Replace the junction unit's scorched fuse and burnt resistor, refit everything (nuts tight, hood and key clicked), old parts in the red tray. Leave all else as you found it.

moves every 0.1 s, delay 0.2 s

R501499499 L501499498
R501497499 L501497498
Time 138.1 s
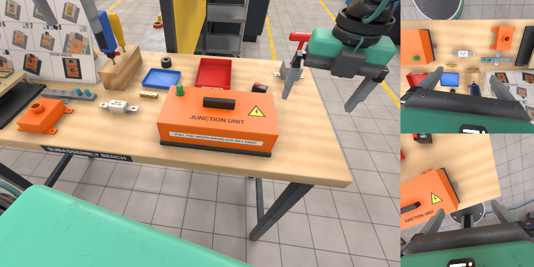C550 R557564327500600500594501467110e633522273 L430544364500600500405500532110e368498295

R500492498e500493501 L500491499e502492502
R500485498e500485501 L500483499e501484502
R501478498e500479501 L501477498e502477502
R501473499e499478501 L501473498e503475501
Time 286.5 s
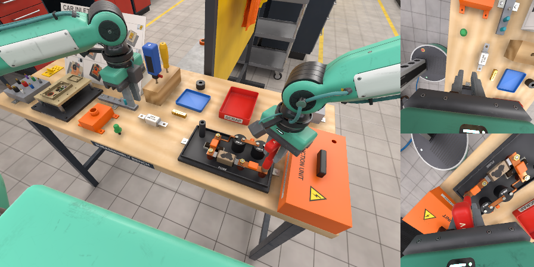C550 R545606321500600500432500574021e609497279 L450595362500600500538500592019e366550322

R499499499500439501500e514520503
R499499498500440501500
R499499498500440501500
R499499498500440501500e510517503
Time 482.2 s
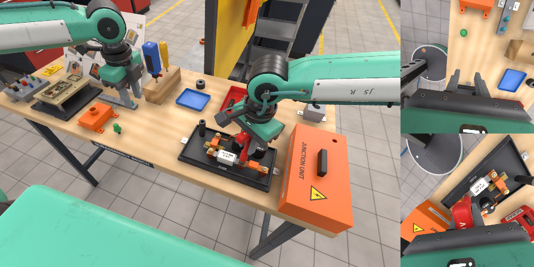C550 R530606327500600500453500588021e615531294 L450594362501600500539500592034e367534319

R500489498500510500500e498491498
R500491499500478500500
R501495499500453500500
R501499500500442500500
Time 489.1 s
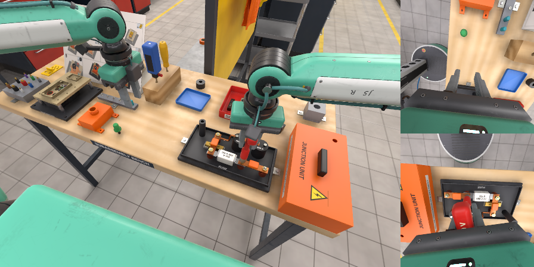C550 R530603328500600500400500495021e617539295 L450594362501600500539500592034e367534319

R500499498500439500500
R500499498500439500500
R500498498500439500500e499504501
R500499497500439500500
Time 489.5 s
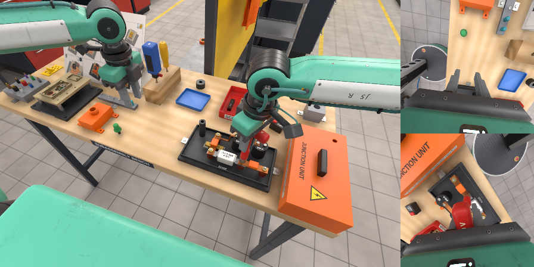C550 R530603328500600500432500427021e617542295 L450594362501600500539500592034e367534319

R500499497500439500500
R501499498500440500500
R501498498500439500500
R501498498500439500500
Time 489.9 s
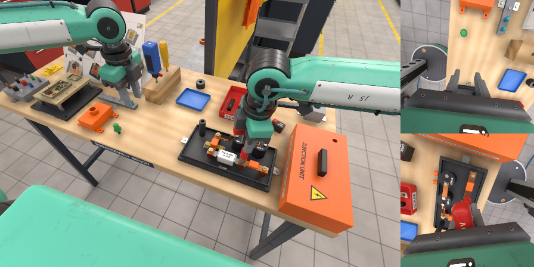C550 R529603327500600500515500401021e617544295 L450594362501600500539500592034e367534319

R501499498500439500500e501504500
R502499498500439500500
R502499498500439500500
R501499499500439500500
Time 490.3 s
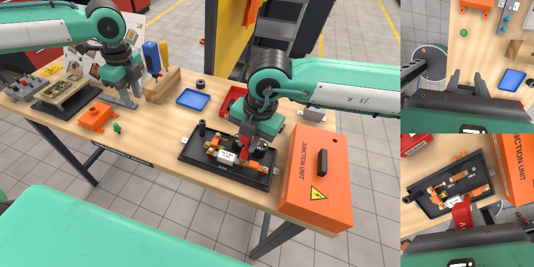C550 R530603327500600500591501459021e618547295 L450594362501600500539500592034e367534319

R501499499500440500500
R501499499500444499500e499501501
R501501498500464499500
R501503498500486500500
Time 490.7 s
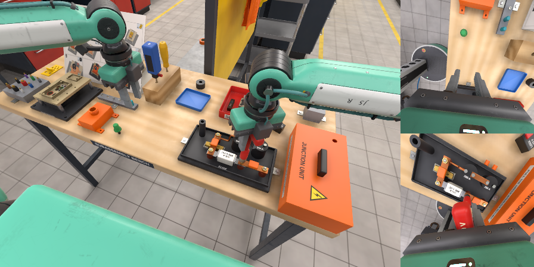C550 R530603327499600500594501534021e618549295 L450594362501600500539500592034e367534319

R501506498
R501506499
hold
R500500499
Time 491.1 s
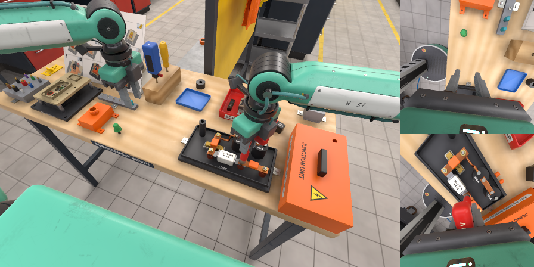C550 R530605327500600500578500563021e618549295 L450594362501600500539500592034e367534319

hold
R500499499500499500500
hold
hold
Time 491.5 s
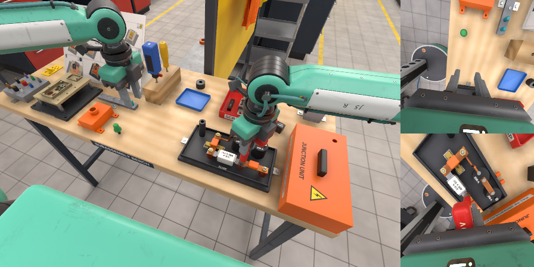C550 R530606327500600500578500562021e618550295 L450594362501600500539500592034e367534319

R500498498501524501500
R500498498501548501500
R499498498500558501500
R499499499500558500500e498495501
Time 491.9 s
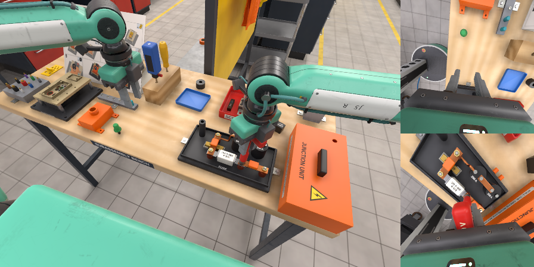C550 R530606327500600500590500544021e618550296 L450594362501600500539500592034e367534319

R499499499500559500500
R499499499501559501500
R500499499501558501500
R500499499500558501500
